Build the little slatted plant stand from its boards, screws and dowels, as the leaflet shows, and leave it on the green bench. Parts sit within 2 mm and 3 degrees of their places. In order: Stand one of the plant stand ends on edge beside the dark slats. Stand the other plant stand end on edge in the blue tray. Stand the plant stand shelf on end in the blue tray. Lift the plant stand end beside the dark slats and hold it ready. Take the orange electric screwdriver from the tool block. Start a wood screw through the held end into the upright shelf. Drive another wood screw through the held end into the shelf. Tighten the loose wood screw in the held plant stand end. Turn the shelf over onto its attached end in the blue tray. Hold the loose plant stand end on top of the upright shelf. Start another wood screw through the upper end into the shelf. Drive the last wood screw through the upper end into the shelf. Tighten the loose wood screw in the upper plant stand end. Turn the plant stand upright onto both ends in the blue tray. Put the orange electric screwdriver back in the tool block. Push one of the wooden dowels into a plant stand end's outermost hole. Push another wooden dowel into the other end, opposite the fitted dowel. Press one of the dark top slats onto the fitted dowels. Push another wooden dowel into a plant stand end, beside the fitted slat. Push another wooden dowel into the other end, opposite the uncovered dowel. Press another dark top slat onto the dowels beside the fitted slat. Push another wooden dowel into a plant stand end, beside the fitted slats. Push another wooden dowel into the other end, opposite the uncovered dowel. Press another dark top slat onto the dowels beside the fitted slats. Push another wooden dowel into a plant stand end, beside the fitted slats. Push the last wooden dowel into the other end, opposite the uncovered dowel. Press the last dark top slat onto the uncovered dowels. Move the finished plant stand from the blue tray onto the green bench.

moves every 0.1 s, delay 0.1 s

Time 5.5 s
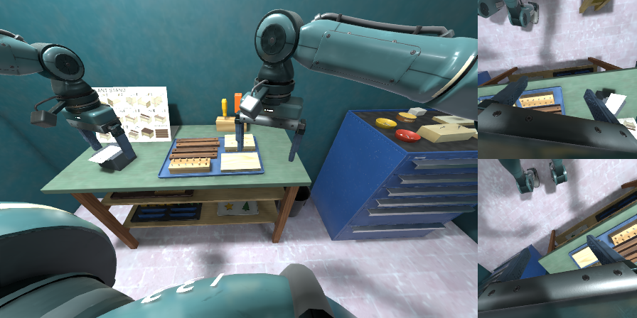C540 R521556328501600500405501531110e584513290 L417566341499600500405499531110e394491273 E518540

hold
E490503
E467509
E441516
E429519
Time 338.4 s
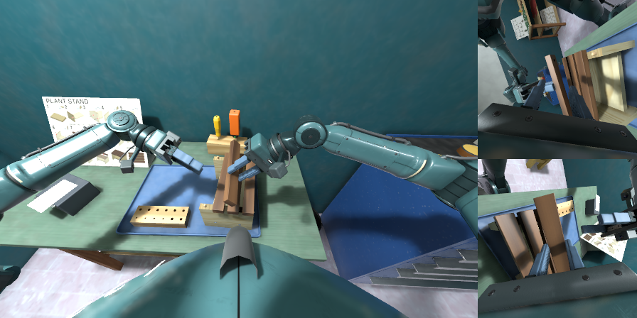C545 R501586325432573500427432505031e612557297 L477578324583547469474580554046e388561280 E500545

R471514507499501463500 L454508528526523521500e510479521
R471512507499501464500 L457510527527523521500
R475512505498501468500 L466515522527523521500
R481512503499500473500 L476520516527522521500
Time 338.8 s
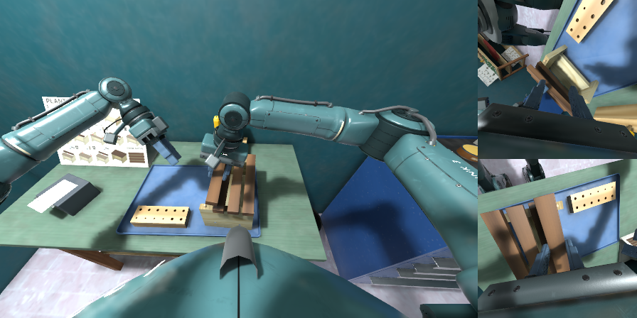C545 R489592329481598499402481508031e578543315 L458582335552580471479545587046e392553288 E500545

R488514502500500484500 L486523510525521520500
R494516501500500494500 L492523507523519519500
R499512500 L497519504518515514500
L498512503512511509500
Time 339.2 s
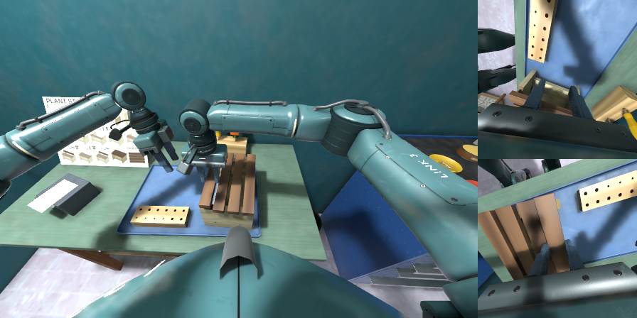C545 R484598330502600499400502508031e557541317 L452592339519598492500508600046e392551289 E500545

L498507501507506505500
hold
R500500500
hold
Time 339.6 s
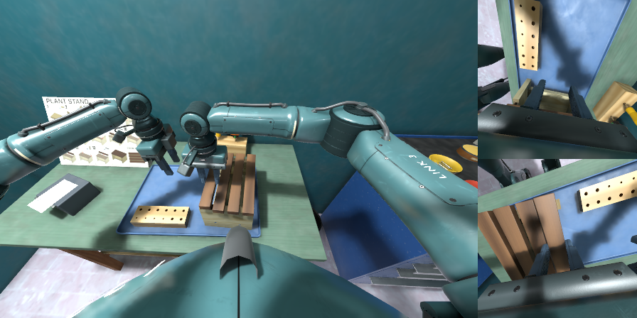C545 R484599329501600499400501508031e557541317 L451594340513599499508500600046e392551289 E500545

L500499501500500500540
R498501500 L500499501500500500540
R497503500501501500500 L501500500500500500540
R497504500
R499504499
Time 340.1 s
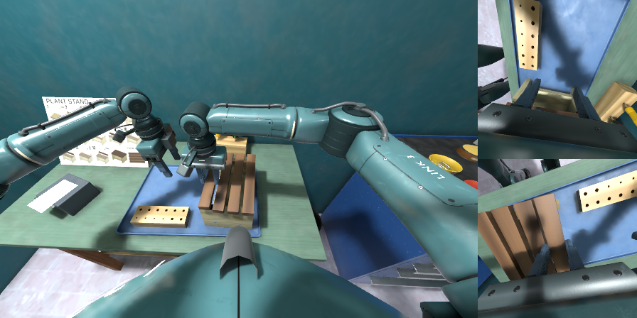C545 R484600329501600499400501509031e557542317 L451594340513599499508500600068e392551289 E500545

R500505499
R500506499
R501506499
hold
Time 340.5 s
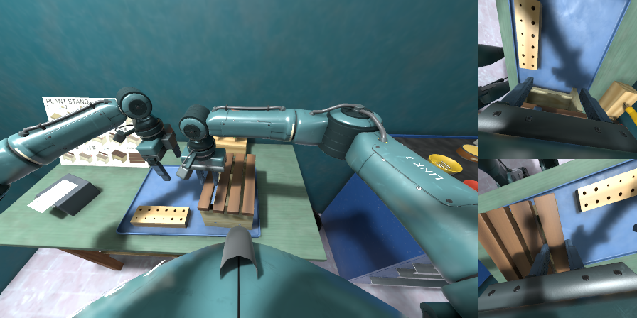C545 R483601330501600500400501509031e556542317 L451594340513599499508500600090e392551289 E500545

R501503500
R501501500
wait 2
R501500500500500499510
R501500500500500499506
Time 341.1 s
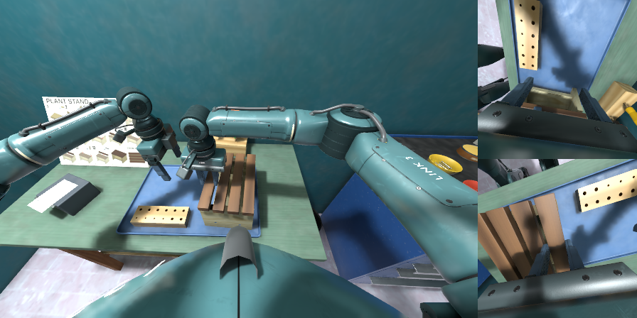C545 R483601329501600500400501509034e557542317 L451594340513599499508500600090e392551289 E500545

hold
hold
hold
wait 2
R500494500
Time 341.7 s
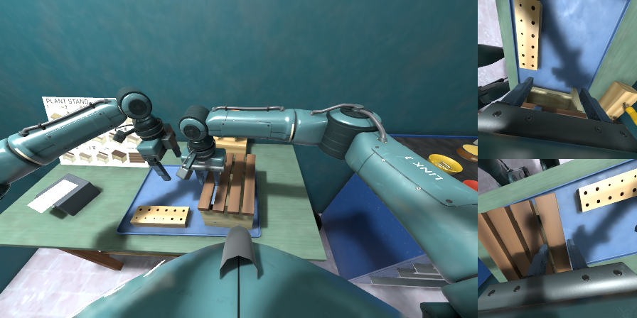C545 R483601329502600500400501509037e556542317 L451594340513599499508500600090e392551289 E500545

R500489500
R500492500
hold
R500500500
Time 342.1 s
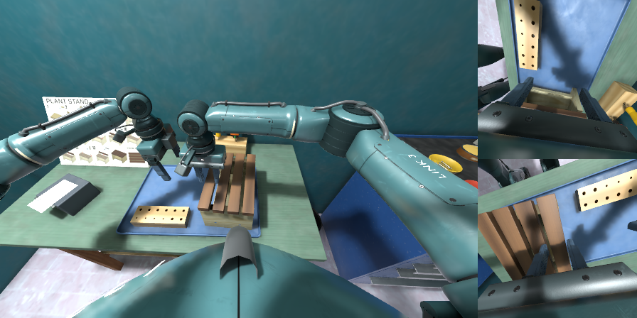C545 R483598329501600500400501509037e556541317 L451594340513599499508500600090e392551289 E500545

hold
R500500501500500500475
R501500507
R502501514
R503502517
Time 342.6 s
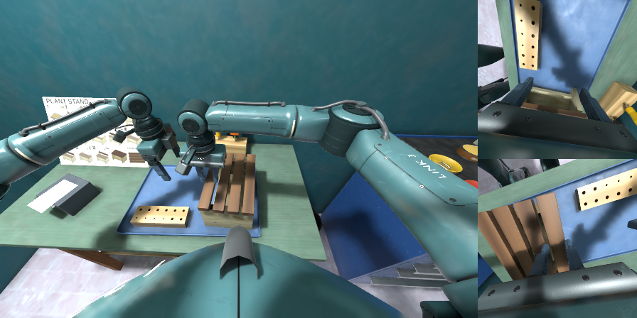C545 R484598332501600500400501509021e556541317 L451594340513599499508500600090e392551289 E500545

R503502515
R501502509
R500503504
R500506501
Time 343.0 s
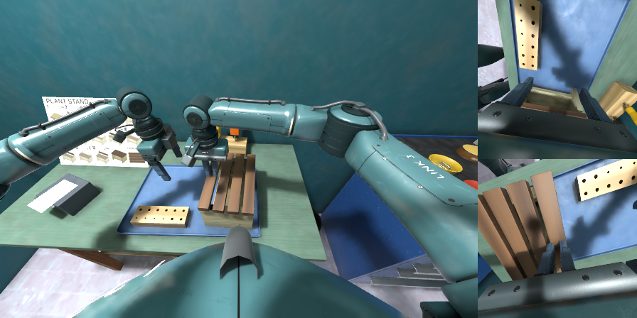C545 R484598337501600500400501509012e556541317 L451594340513599499508500600090e392551289 E500545

R500508499
R500509499
R500512499
R500515498
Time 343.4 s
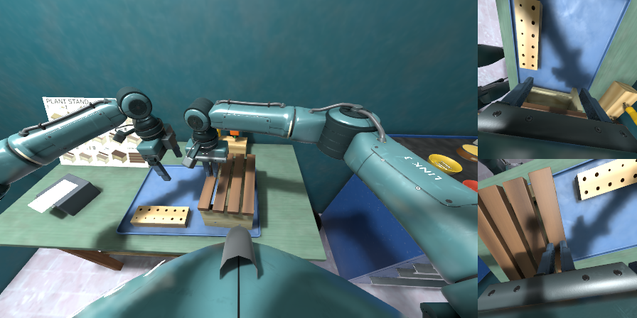C545 R484600337501600500400501509012e556543317 L451594340512599499508500600090e392551289 E500545

R500518498
R500522497
R500524497
hold
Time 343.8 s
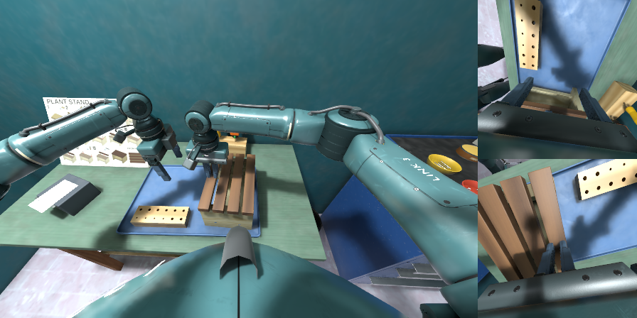C544 R484602338501600501400501509012e556544317 L451594340512599499508500600090e392551290 E500545

R500523497
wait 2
R500511497499500499540e499502500
R501499497499499500540e502495501
R508487496500491500540
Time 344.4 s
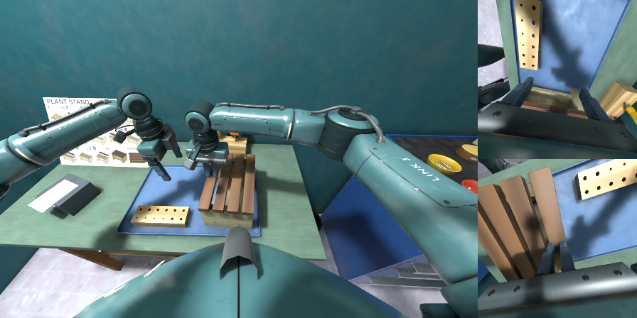C545 R485601337501600500400501509017e556542317 L451594340512599499508500600090e392551289 E500545

R516476498501482501540
R526482498502472502540
R533494498503464502540
R536499498503461502540
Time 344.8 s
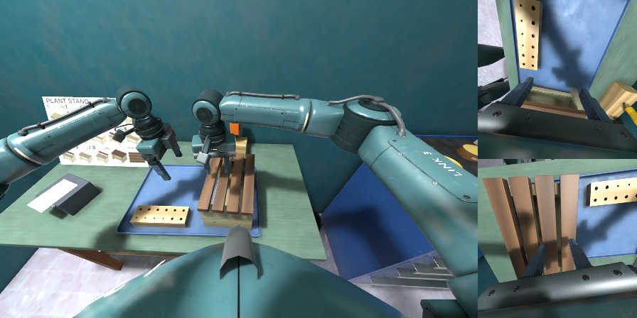C545 R491594336499600501401500483049e565539317 L451594340513599499508500600090e392551289 E500545

R536499498502460502500e541497494 L501501500
R536500497502460502500 L507503499
R536500497502460502500 L516506499
R535501497502460502500 L526508498
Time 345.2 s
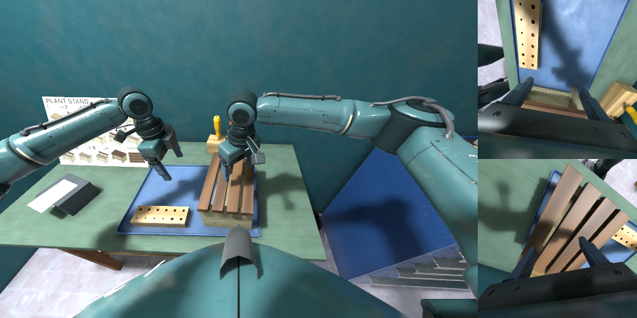C545 R509594335493600503434498425089e588539313 L454595340513599499508500600090e394552290 E500545

R534501497503462502500 L532510497
R530505497503467502500 L533510497e518504515
R524510498502473501500 L531510498
R514517499500484500500 L523507499
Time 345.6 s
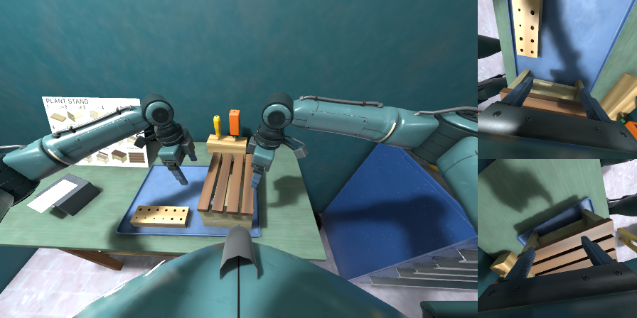C545 R523596333488599502482500402089e601541307 L467599339512599499508500600090e402554297 E500545

R505519500500495500500 L515505499
R500512500 L508502499
R499504500
hold
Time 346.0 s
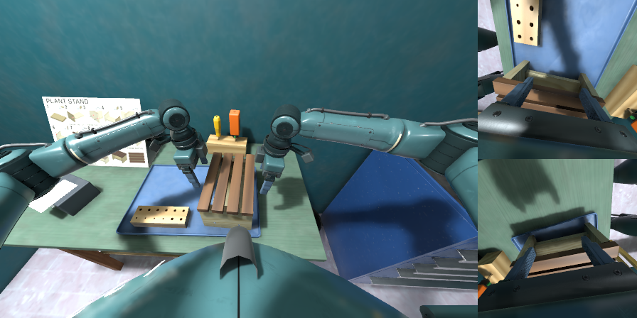C545 R526601333488599501491500400089e602544306 L473601339512599499508500600090e404555299 E500545

R500500500
R500501500 L500502500
R498507500e498501501 L501508500
R495514500e496504502 L501514499
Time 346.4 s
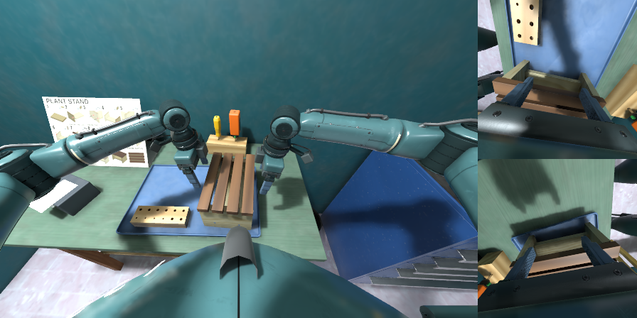C545 R525603333488599501491500400089e602544307 L473602339512599499508500600090e404556299 E500545

R494517500e493506503 L501517499
R493516500 L502517499
R492511501500500501500 L506510499500500499500
R490505501500499503500 L510504499499500498500
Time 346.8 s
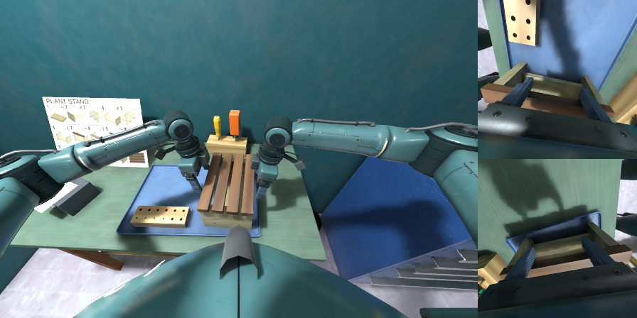C545 R522609333488599501491500400089e599547308 L474609338513599499508500600090e405559298 E500545

R489501501500499503500 L511501499499500497500
R489500501500500503500 L511500499500500497500
R488500501 L512500498
R488500501501500503500
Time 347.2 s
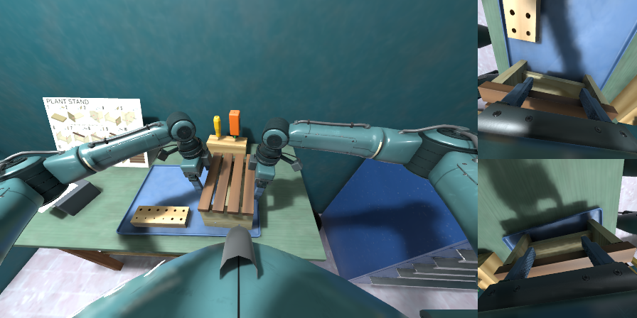C545 R521610334486599500492499400090e598548308 L475609338514599498508501600090e406560299 E500545

hold
hold
R489493501 L512493498
R490485500 L513485498
R494475500 L518475498
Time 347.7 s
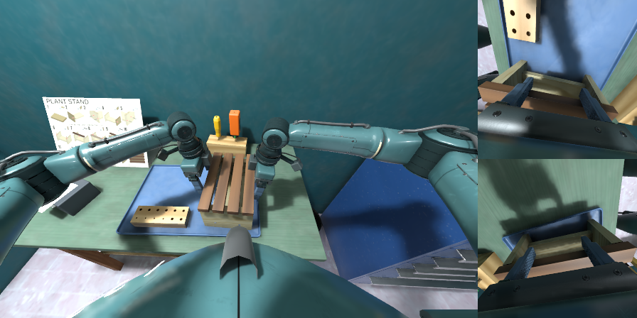C545 R521609333487599500492499400090e599547308 L476608338513599498508501600090e406559299 E500545

R502471498 L525472496
R516478498501499504500 L539480494500499496500
R529489498 L552490492
R535494497501498503500e533496477 L558495491500498496500
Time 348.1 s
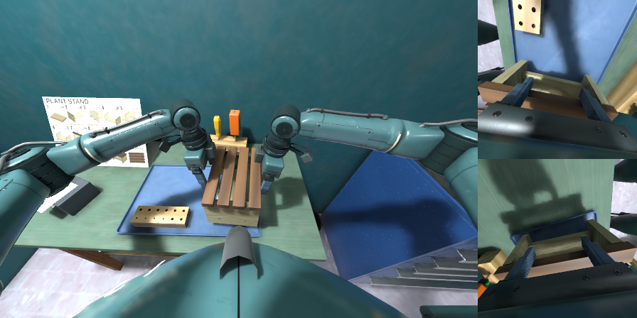C545 R529601333486599500493499400090e608544303 L484600337513599498507501600090e414557304 E500545

R536496496e530495476 L559495491
R535496496501499503500e530496473 L558496491500499496500
R535496497501499503500e526497473 L558496491500499496500
R536496497501498503500e525497471 L559495490500498495500
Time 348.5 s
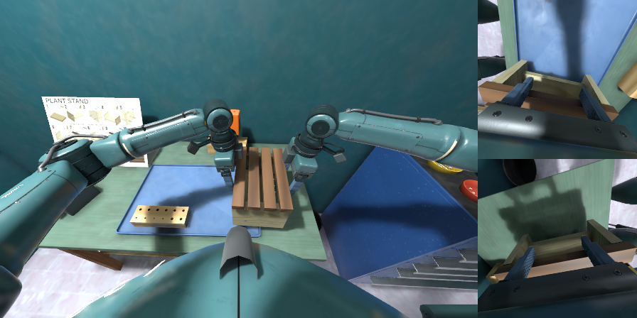C545 R547600332487599500495499400090e619542294 L502600336513599498505501600090e427557309 E500545

R535497497 L558496490
R530500497501499503500 L553500491501499496500
R523505498 L546504492501499496500
R509511499501500503500 L533509494
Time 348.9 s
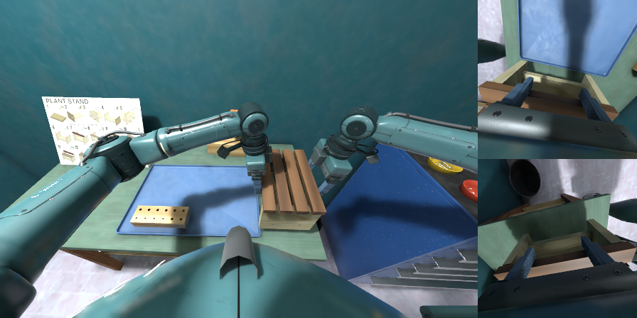C545 R568602330487599500498500400090e631542278 L523601333512599499502500600090e447558313 E500545

R496513500 L520511495500500495500
R490507500 L513506496e503503499
hold
hold
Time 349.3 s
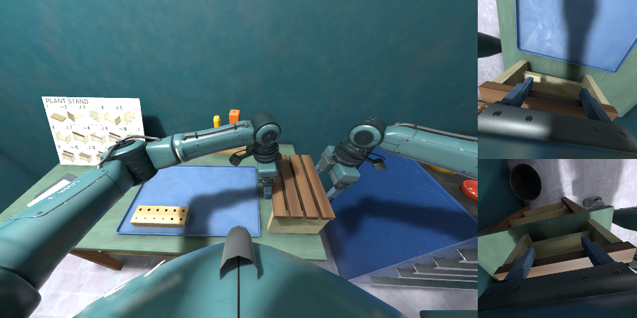C545 R572607330487599500498499400090e631543277 L527606333513599499502501600090e448559312 E500545

R488497501
hold
hold
hold
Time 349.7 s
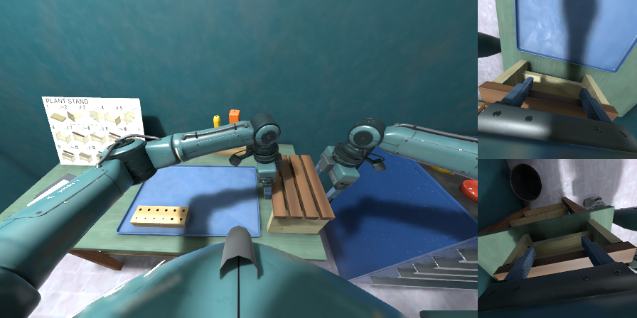C545 R572607330487599500498499400090e631543277 L527606333513599499502500600090e448559312 E500545

R488499500 L511499496
R488502500 L511502496
R488504501 L512503496
R489504501 L512503497
R488504500 L512503496
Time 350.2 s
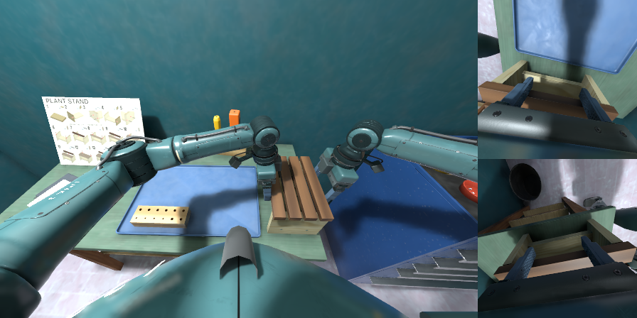C545 R572609330487599500498499400090e631544277 L526609333513599499501500600090e448560312 E500545

R488504500 L511502496
L511500496
hold
hold
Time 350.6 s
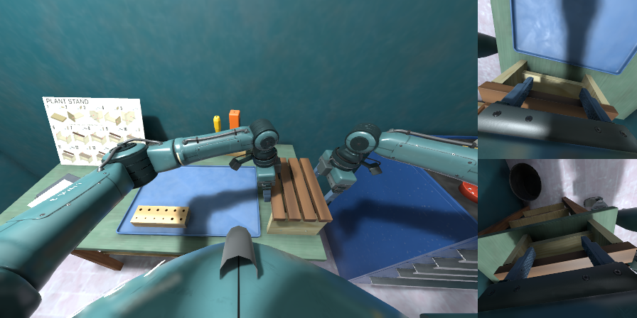C545 R572611330487599500498500400089e631544277 L527610333514599500502500600090e448561312 E500545

R491501500 L508500496500500498500
R494501500500500502500 L505500496
R499501500500500500500 L500500497500500500500
R505501500500500498500 L494500497500500501500
R512499499 L487498499500500501500
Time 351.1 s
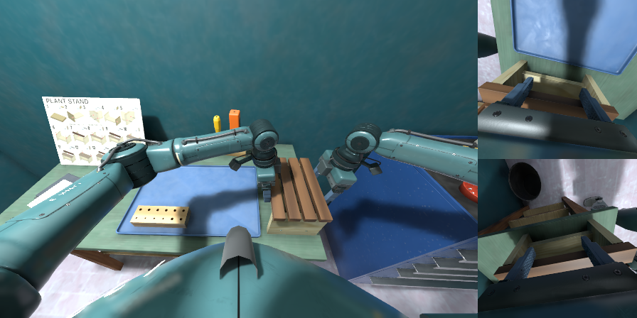C545 R572611330486599500498500400089e631544277 L526610333514599500502500600090e448561312 E500545

R516494499 L483494501
R513481500 L487482501
R509467499 L492468500
R508456495e506484490 L493456495
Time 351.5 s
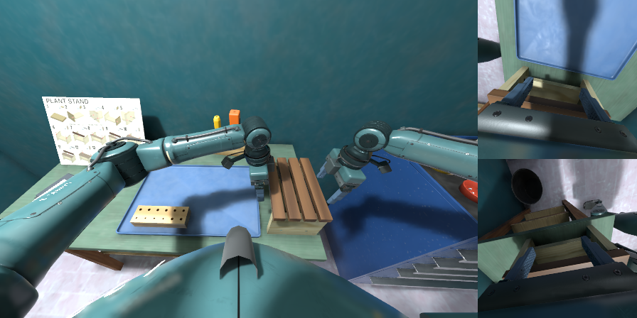C545 R577607330488599500498499400089e633543274 L521607332513599500502500600090e443560312 E500545

R509451489 L490451490
R510454483 L488454484500500501500
R510462479500500500500 L488462480
R509472482 L490473483e493483502
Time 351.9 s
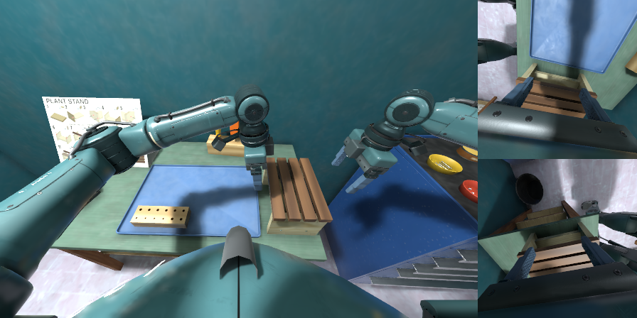C545 R582585324488599500498500400089e637536265 L516585327513599500502500600090e439550314 E500545

R506482488 L493482488e492484501
R502492494 L497491494e497488501
R500497498
R500500500
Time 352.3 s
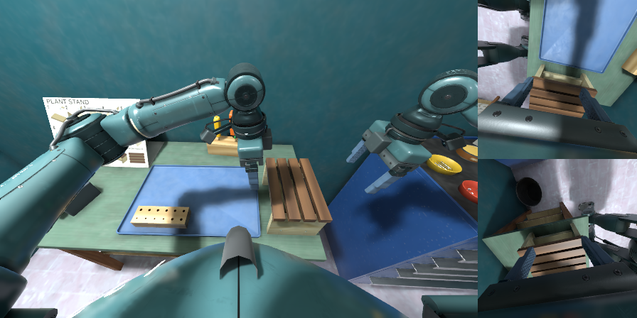C545 R584579320488599501498500400089e638535262 L514578322512599500501500600090e437545314 E500545

hold
hold
hold
hold
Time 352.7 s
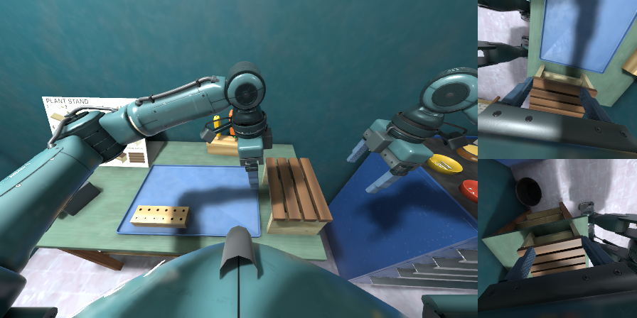C545 R584579320488599500498500400089e638535262 L514578322512599500501500600090e437545314 E500545

hold
hold
hold
hold
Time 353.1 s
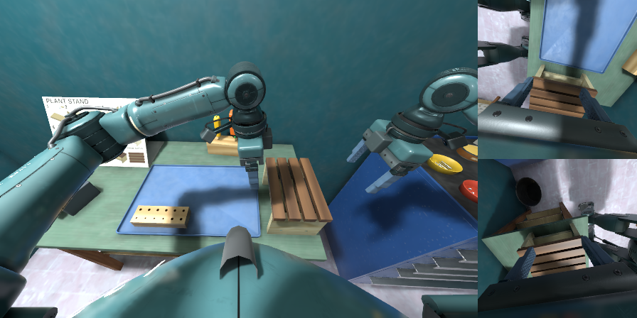C545 R584579320488599500498500400089e638535262 L514578322512599500501500600090e437545314 E500545

done
